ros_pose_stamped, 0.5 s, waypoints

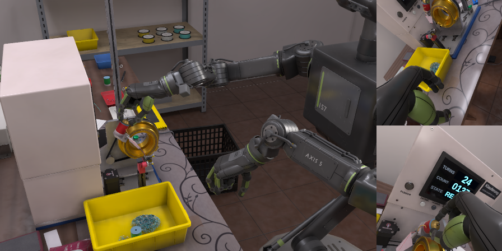R 653 -187 236, 51 0 -86, 82 -29 49, 8, tips 16 31 124, 16 63 126, 7 45 63, -10 42 56, -22 42 51. L 459 91 141, -1 0 -100, -81 58 0, 42, tips 15 -19 125, 24 -76 126, 6 -76 126, -10 -40 66, -21 -39 60. Camera 825 804 811, -29 -81 -52, -94 34 0
right_pose: {position: {x: 0.6527, y: -0.1871, z: 0.2357}, orientation: {x: 0.775, y: 0.574, z: 0.212, w: 0.159}}
right_gripper: {position: 0.0080}
right_thumb: {thumb_x: 0.0165, thumb_y: 0.0309, thumb_z: 0.1237}
right_index: {index_x: 0.0156, index_y: 0.0632, index_z: 0.1257}
right_middle: {middle_x: 0.0068, middle_y: 0.0446, middle_z: 0.0631}
right_ring: {ring_x: -0.0097, ring_y: 0.0422, ring_z: 0.0563}
right_little: {little_x: -0.0219, little_y: 0.0417, little_z: 0.0514}
left_pose: {position: {x: 0.4588, y: 0.0915, z: 0.1414}, orientation: {x: 0.458, y: -0.889, z: 0.000, w: 0.003}}
left_gripper: {position: 0.0422}
left_thumb: {thumb_x: 0.0148, thumb_y: -0.0185, thumb_z: 0.1248}
left_index: {index_x: 0.0237, index_y: -0.0756, index_z: 0.1256}
left_middle: {middle_x: 0.0064, middle_y: -0.0758, middle_z: 0.1258}
left_ring: {ring_x: -0.0097, ring_y: -0.0403, ring_z: 0.0661}
left_little: {little_x: -0.0210, little_y: -0.0389, little_z: 0.0596}

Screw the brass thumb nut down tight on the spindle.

right_pose: {position: {x: 0.6529, y: -0.1867, z: 0.2347}, orientation: {x: 0.844, y: 0.468, z: 0.229, w: 0.130}}
right_gripper: {position: 0.0000}
right_thumb: {thumb_x: 0.0165, thumb_y: 0.0434, thumb_z: 0.1207}
right_index: {index_x: 0.0177, index_y: 0.0487, index_z: 0.1207}
right_middle: {middle_x: 0.0068, middle_y: 0.0446, middle_z: 0.0630}
right_ring: {ring_x: -0.0107, ring_y: 0.0432, ring_z: 0.0553}
right_little: {little_x: -0.0212, little_y: 0.0408, little_z: 0.0521}
left_pose: {position: {x: 0.4589, y: 0.0908, z: 0.1411}, orientation: {x: 0.455, y: -0.890, z: 0.001, w: -0.002}}
left_thumb: {thumb_x: 0.0150, thumb_y: -0.0189, thumb_z: 0.1248}
left_index: {index_x: 0.0237, index_y: -0.0757, index_z: 0.1255}
left_ring: {ring_x: -0.0097, ring_y: -0.0404, ring_z: 0.0655}
left_little: {little_x: -0.0211, little_y: -0.0386, little_z: 0.0597}
